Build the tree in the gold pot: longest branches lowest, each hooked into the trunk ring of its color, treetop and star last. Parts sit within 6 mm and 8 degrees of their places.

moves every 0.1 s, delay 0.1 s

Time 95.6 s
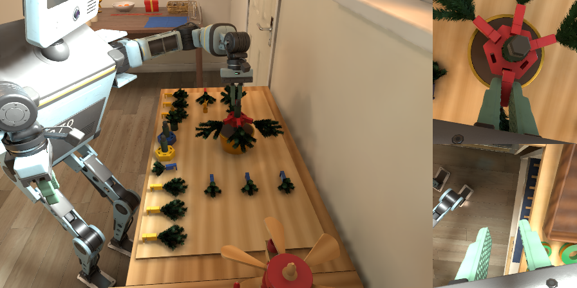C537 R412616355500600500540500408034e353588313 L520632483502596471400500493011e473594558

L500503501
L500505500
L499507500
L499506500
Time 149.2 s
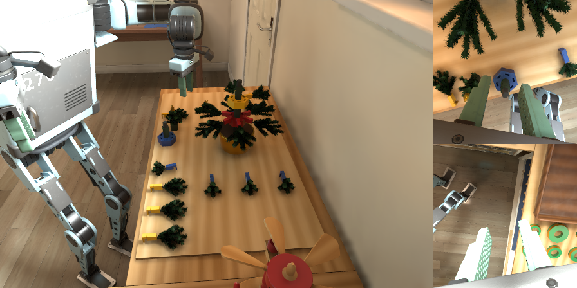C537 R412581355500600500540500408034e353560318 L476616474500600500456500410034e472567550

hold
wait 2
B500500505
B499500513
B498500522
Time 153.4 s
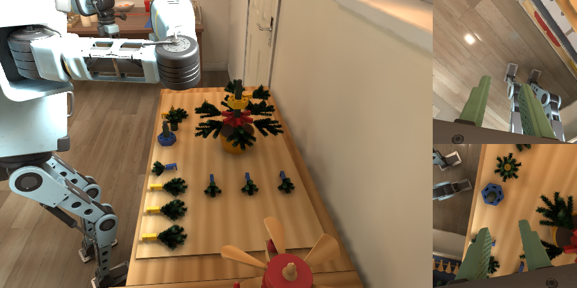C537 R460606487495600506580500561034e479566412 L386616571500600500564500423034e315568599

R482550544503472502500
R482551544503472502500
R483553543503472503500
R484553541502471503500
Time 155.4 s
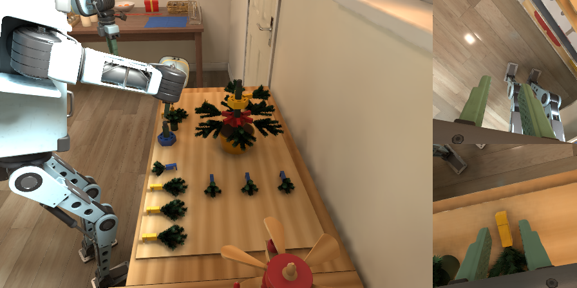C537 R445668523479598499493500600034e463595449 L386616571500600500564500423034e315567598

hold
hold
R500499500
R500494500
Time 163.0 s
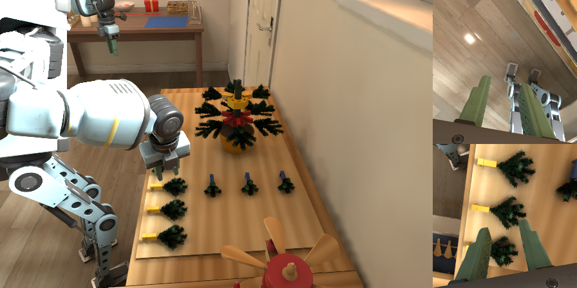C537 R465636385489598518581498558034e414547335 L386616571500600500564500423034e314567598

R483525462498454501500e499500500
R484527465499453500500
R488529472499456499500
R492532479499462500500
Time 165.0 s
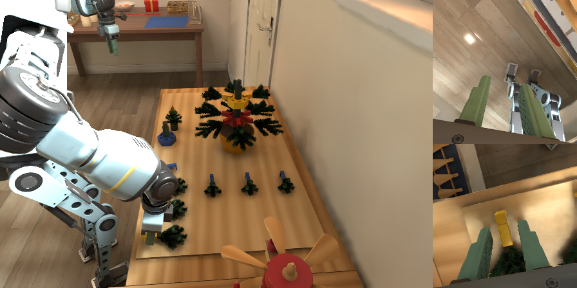C537 R455669365479598499496500600017e429553339 L386616571500600500564500423034e314567598

hold
hold
R500495500
R500488501
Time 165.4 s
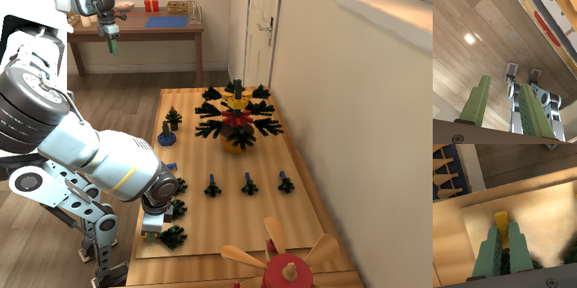C537 R455668365479598499496500600011e428553338 L386616571500600500564500423034e314567598

R503472506e482492493
R509455513e477490492
R518448526500502500500e486493495
R527450539500505500500
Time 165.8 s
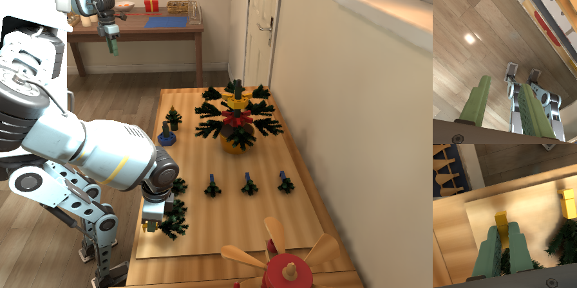C537 R457657368479598499496500600011e422550336 L386616571500600500564500423034e315568599

R534456549500506501500
R537462555500507501500
R539468558500509500500
R539471559501510500500
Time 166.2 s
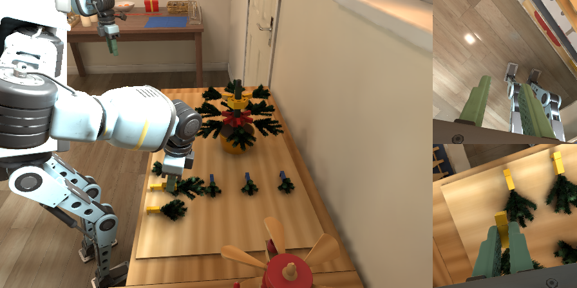C537 R471637387479598500504500600011e430552339 L386616571500600500564500423034e315567599

R540474560501509500500
R541476560500509500500
R541479560500509500500
R541479561500510500500e544513550
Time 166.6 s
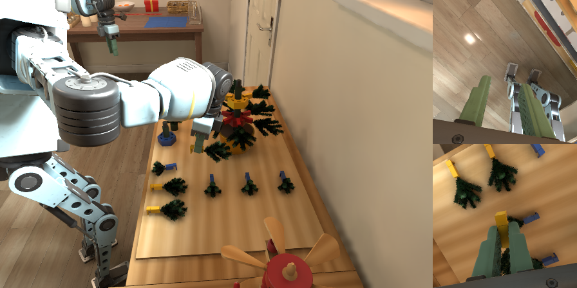C537 R491624415479598504520500598011e456563357 L386616571500600500564500423034e315567599

R541481561500510499500e540508554
R542482561500509499500e536504559
R541486561500509499500
R542486561500509499500
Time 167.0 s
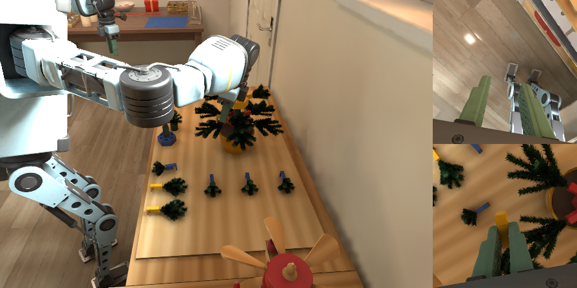C537 R508617437479598507532500595011e469565375 L386616571500600500564500423034e315568599

R539491556500508499500
R535495550500506499500
R526501536
R514506519500501499500
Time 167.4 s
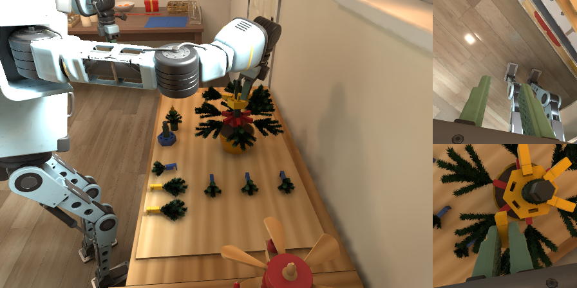C537 R526612464480598509544501590011e479564410 L386616571500600500564500423034e315568599

R506507505
R503504500
R501502499500500499500
R500501500
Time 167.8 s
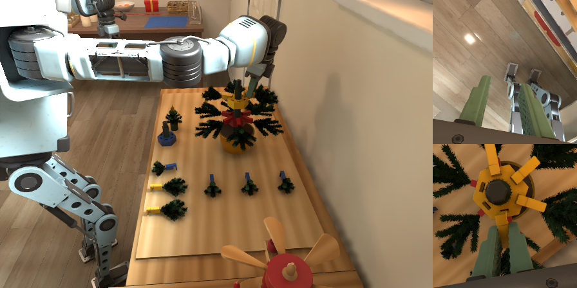C537 R529614466481598509544500590011e479565413 L386616571500600500564500423034e315568599

hold
R500501500499501500500
R500503501496502501500
R501504502496501501500
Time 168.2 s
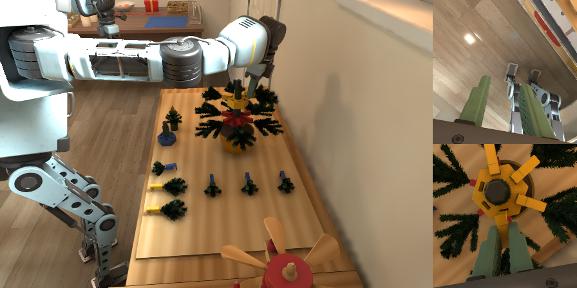C537 R529615466481598508545501589011e479565415 L386616571500600500564500423034e315568599

R501504502
R500505500
R500507499
R500506499
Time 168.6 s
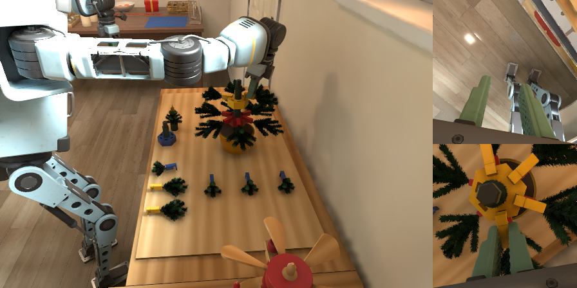C537 R529617467480598505545504589011e479566416 L386616571500600500564500423034e315568599

hold
R500501500
hold
hold
R500504501500499500500
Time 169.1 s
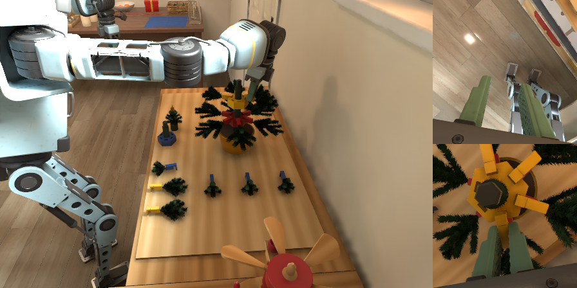C537 R529618467481598505545504589011e479566416 L386616571500600500564500423034e315568599

R500511501500498500500
R500512501499498500500
R500506500500499500513
R500502500
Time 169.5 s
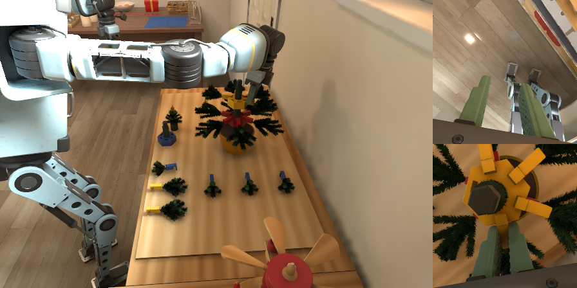C537 R529622467480598505543504590018e479567417 L386616571500600500564500423034e315568599

hold
hold
R500500500500500500510
R500496500
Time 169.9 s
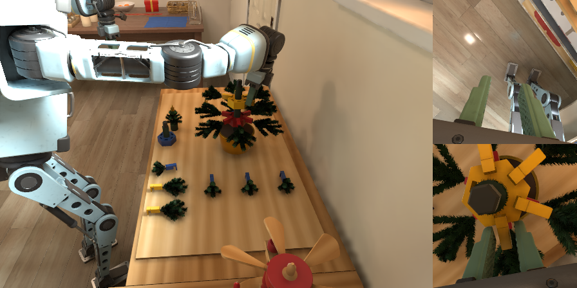C537 R529622467480598505543504590031e479568417 L386616571500600500564500423034e315568599

R500491500
R492483491500499500500
R480478478500498500500
R469484465501496501500
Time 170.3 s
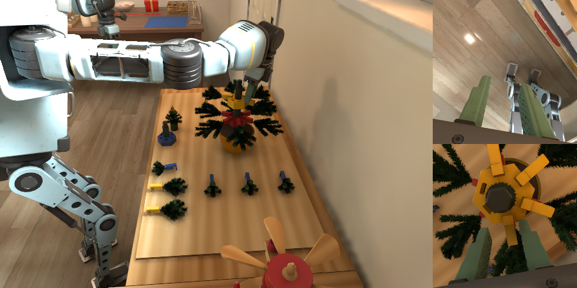C537 R526617465480598504542504591034e479566414 L386616571500600500564500423034e315568599

R462499457501493502500
R458512453501491503500e485502437
R455519451502491503500
R454522450502490504500
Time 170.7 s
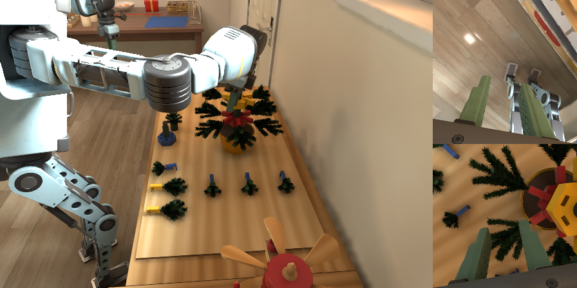C537 R507619444478598504531503595034e472566381 L386616571500600500564500423034e314567598

R453525449501490504500
R454527450502490503500
R454529450502490503500
R455529451501490503500
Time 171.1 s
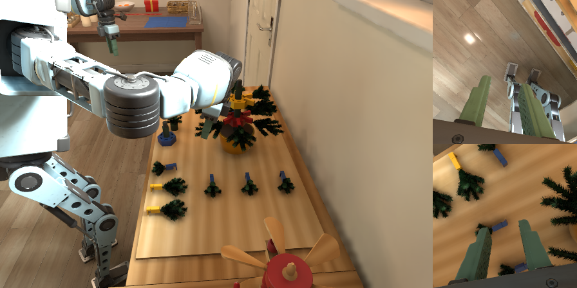C537 R487630423474596503516501599034e458565359 L386616571500600500564500423034e314567599

R455530450501490504500
R456531451501490503500
R457532452501491503500e469486475
R459532454500492503500
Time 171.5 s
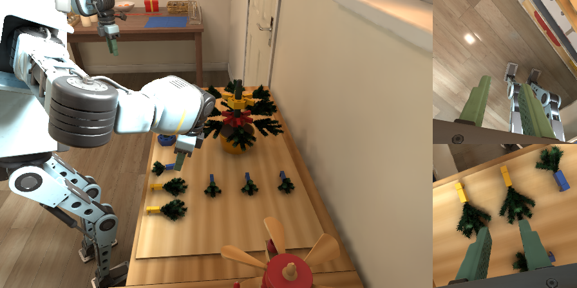C537 R467644402469595500502500600034e443558346 L386616571500600500564500423034e314567598

R464533458500494502500
R471530467500496501500
R483521481
R493512492500499500500
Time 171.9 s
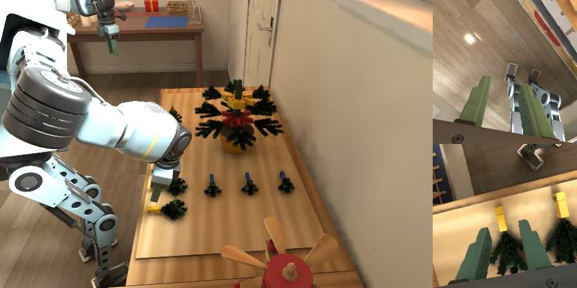C537 R454656389468595499495500600034e437554342 L386616571500600500564500423034e314567598

R499505498
hold
hold
hold
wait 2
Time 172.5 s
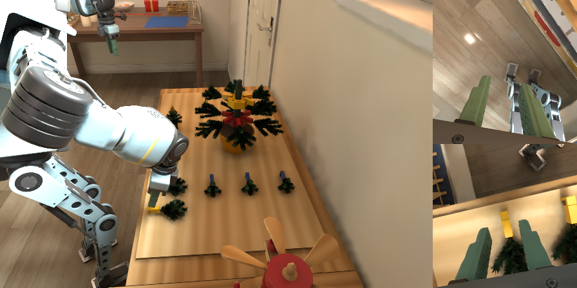C537 R454657388468595498495500600034e437555342 L386616571500600500564500423034e314567598

R501500501
hold
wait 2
R499507500500499500500
R499516500
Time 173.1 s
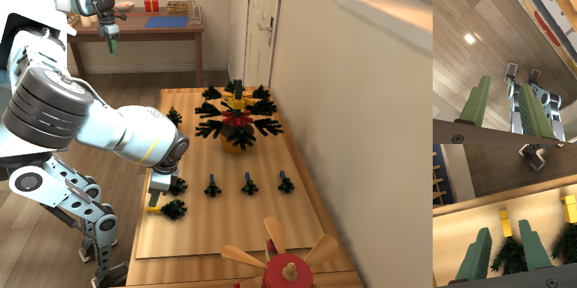C537 R454657389468595498495500600034e438555343 L386616571500600500564500423034e314567598

R499522500500498500500
R500524499
R500518499
R500510500500500500466
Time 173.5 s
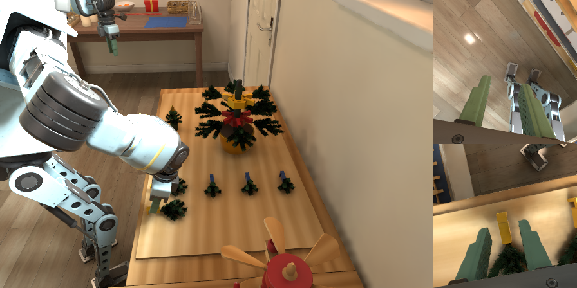C537 R454667389467595498492500600034e443559346 L386616571500600500564500423034e314567598

hold
hold
R500500500
R500499500
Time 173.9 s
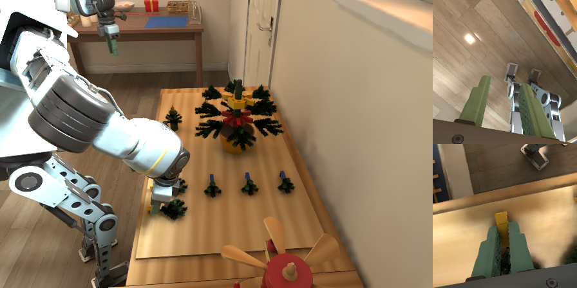C537 R454668389467595498493500600011e443559346 L386616571500600500564500423034e314567598

R500494500
R501486502
R506471510500504500500
R512457521500511500500
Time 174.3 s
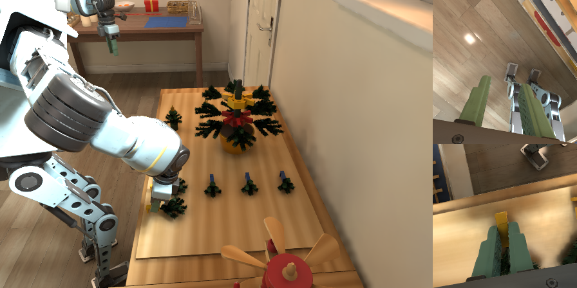C537 R454664389468595498493500600011e441557345 L386616571500600500564500423034e314567598

R520453533500521500500e494497496
R526456542500531501500e501503500
R530460548500537501500e509507506
R531465550500539501500
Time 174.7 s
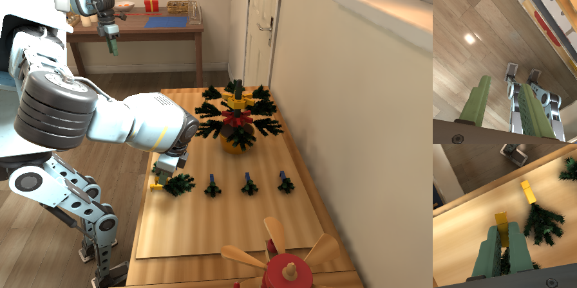C537 R464644404469595509529500596011e441557345 L386616571500600500564500423034e315567598

R532468550501539500500
R533469550501540500500
R533472550500541500500
R533474549500541500500
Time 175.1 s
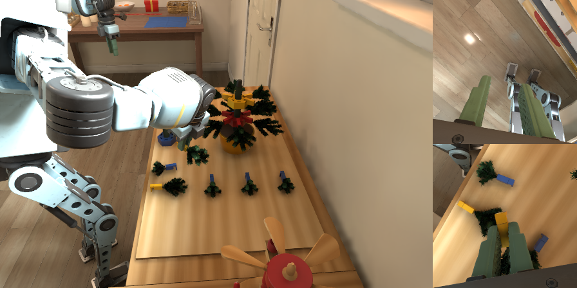C537 R478630425479594525577500563011e449561351 L386616571500600500564500423034e315568599

R533475548500542500500
R533477546500543500500
R532478545500544500500e524505528
R531481543500545500500e524502531
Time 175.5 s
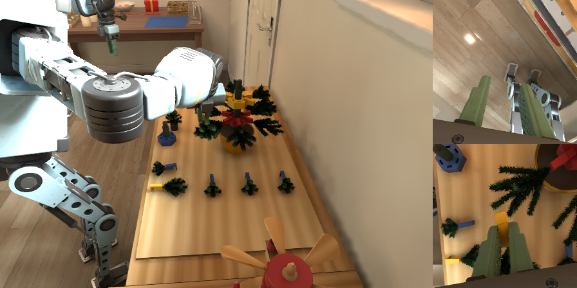C537 R493620445498595532600501505011e460564361 L386616571500600500564500423034e315568599

R530483540500546499500
R527488535500546500500
R523492528500544500500
R517498521500539500500
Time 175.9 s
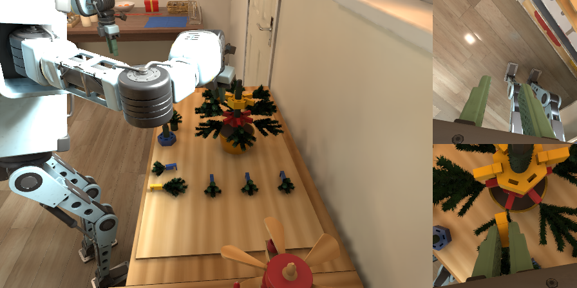C537 R506613461518595526581500442011e470565377 L386616571500600500564500423034e315567599

R509502511500527499500
R504504504500515499500
R501504500
hold
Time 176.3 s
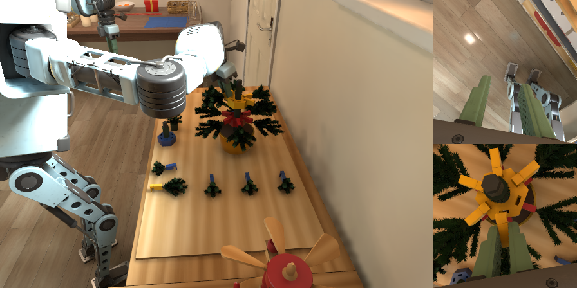C537 R510614466527595518556499417011e472567382 L386616571500600500564500423034e315567599

hold
hold
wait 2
R499500499500501500500
hold
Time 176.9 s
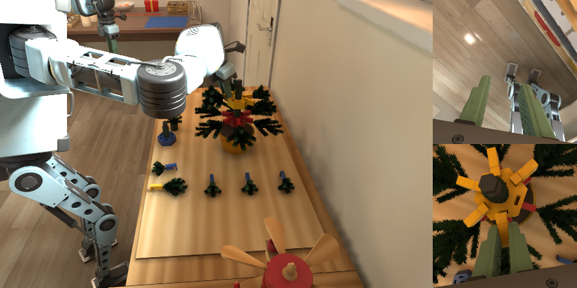C537 R510614465527595518556500417011e472567382 L386616571500600500564500423034e315567599

hold
hold
R501502501497501502500
R502503502495502504500
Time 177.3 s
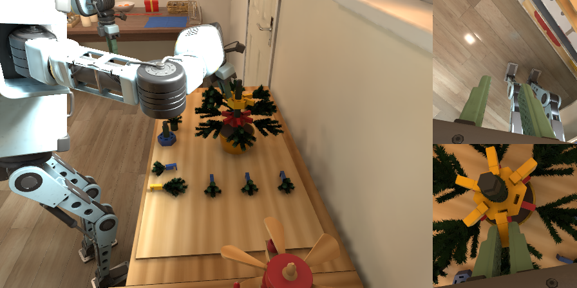C537 R510615465526595516555499417011e473567383 L386616571500600500564500423034e315567599

R501503502496501503500
R501503500
R500506499
R500507499
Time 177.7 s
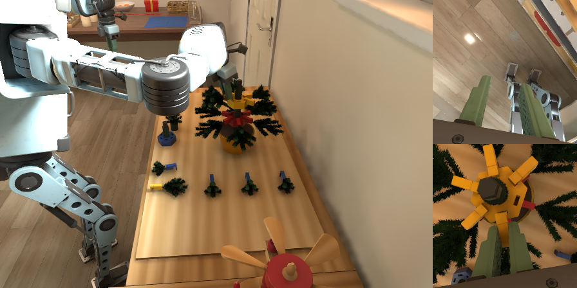C537 R510616466524596513554498416011e474567385 L386616571500600500564500423034e315567599

R499505500
R500502500
hold
hold
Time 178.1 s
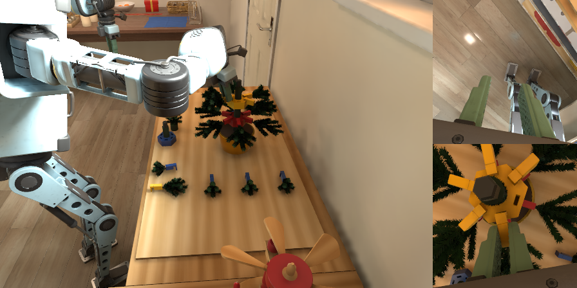C537 R510618466524596513554498416011e473568385 L386616571500600500564500423034e315567598

R500506499500498500500
R500512499500497500500
R500510499
R500505499499499500513
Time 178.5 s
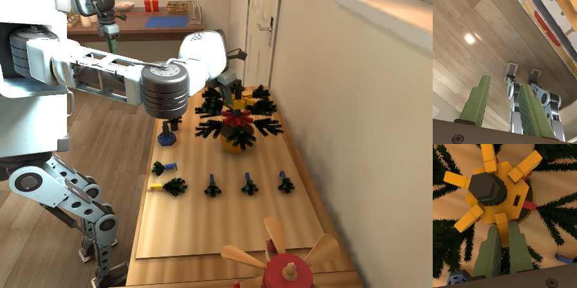C537 R510621465524596514556498418011e473569385 L386616571500600500564500423034e315567599

hold
hold
hold
R500499500500500500510
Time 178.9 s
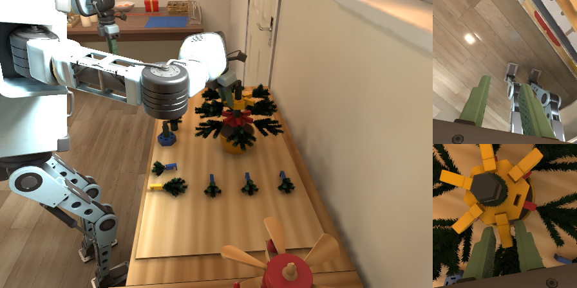C537 R510622465524596513557497418024e473569385 L386616571500600500564500423034e315567599

R500494500
R501485499
R502467495501497500500e499486494
R501453489501492500500e497481488
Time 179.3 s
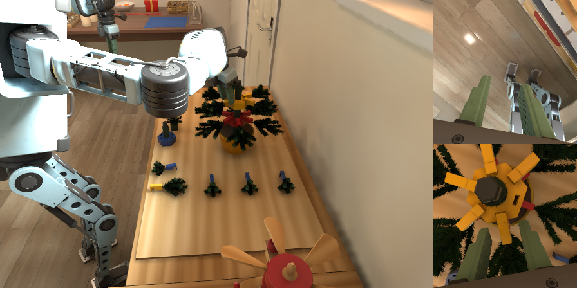C537 R511615464523596514558497419034e473566384 L386616571500600500564500423034e315567599

R495458475501479499500
R488474464502465499500
R481496458503459499500
R474515458503457499500
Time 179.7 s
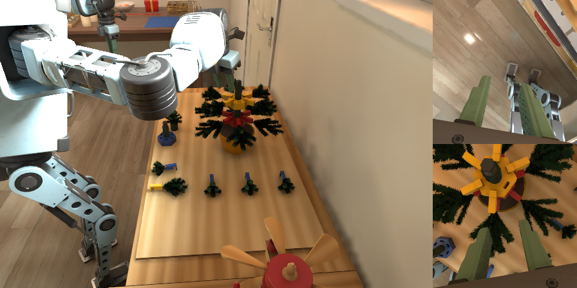C537 R506603451516595525588498452034e465562368 L386616571500600500564500423034e315567599

R470528460503457499500
R467533463503458500500
R465538464503459501500
R465541465503459501500
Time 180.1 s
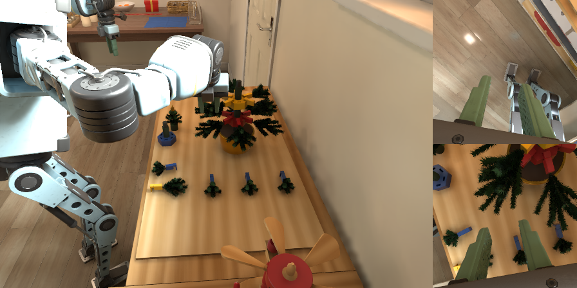C537 R491617435497594534599499513034e450560352 L386616571500600500564500423034e314568599

R464542467502460501500
R463543469502460501500
R461543471502459502500
R461543472502459502500
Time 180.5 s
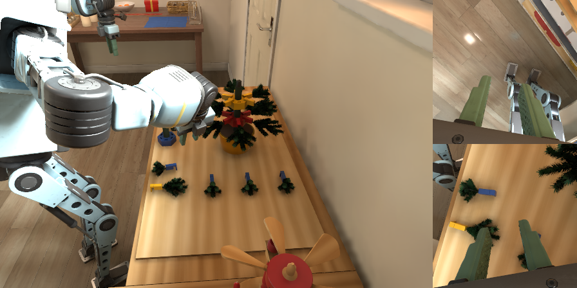C537 R474636421475592529574499567034e445559347 L386616571500600500564500423034e315568599

R461542475501458502500
R461540478500457503500
R465534484500459503500
R471527490500463502500
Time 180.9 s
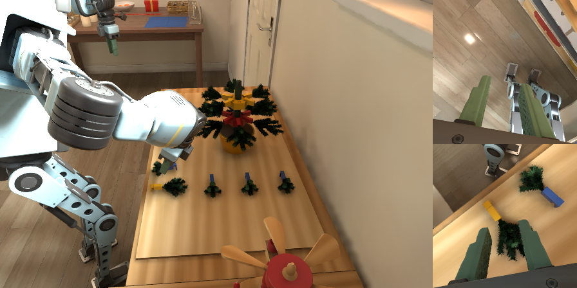C537 R458652413459591509522500598034e448562350 L386616571500600500564500423034e315568599

R481516496500474502500
R490506500500486501500
hold
R499500500500499500500
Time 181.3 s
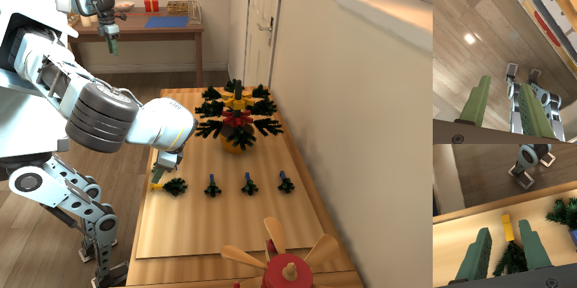C537 R452657412456590498496500600034e451565353 L386616571500600500564500423034e315568599

hold
hold
R501508500500499500500
R501516501500498500500
R500523501
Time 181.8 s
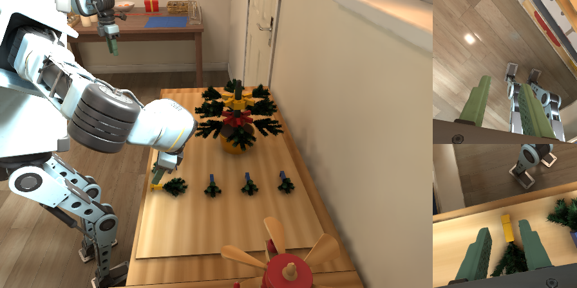C537 R452660412456590498494500600034e453567354 L386616571500600500564500423034e315568599

R500524500500499500500
R499519500
R500510500500499499466
hold
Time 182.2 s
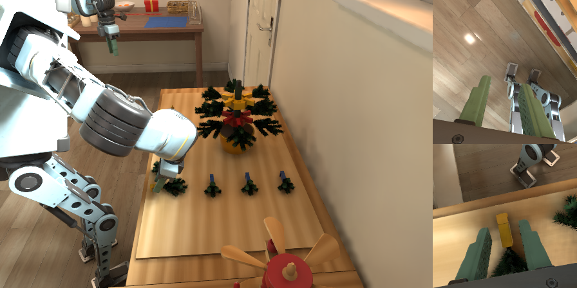C537 R452668412456590497493500600027e455571357 L386616571500600500564500423034e315568599

hold
hold
R500499500
R500494500
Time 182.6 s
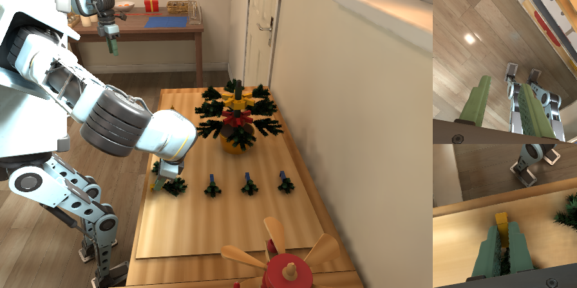C537 R452668412456590497492500600011e455571357 L386616571500600500564500423034e315568599

R501486500500501500500
R504469499500504500500
R509451498500507500500
R518441500500513501500
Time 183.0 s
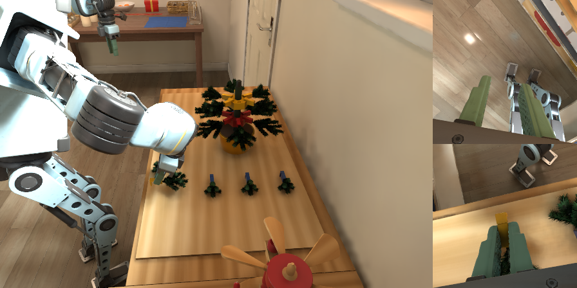C537 R454655411457590499498500600011e451565352 L386616571500600500564500423034e315568599

R527439504500518501500
R537442511500523501500
R544447517500525501500
R549454524500527501500
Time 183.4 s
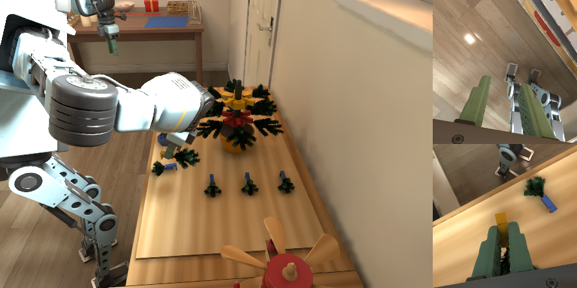C537 R469630415458590513529500596011e447559349 L386616571500600500564500423034e315568599

R552460529500528500500
R554466535500528500500
R554470539500529500500
R552476542500530500500e526508530
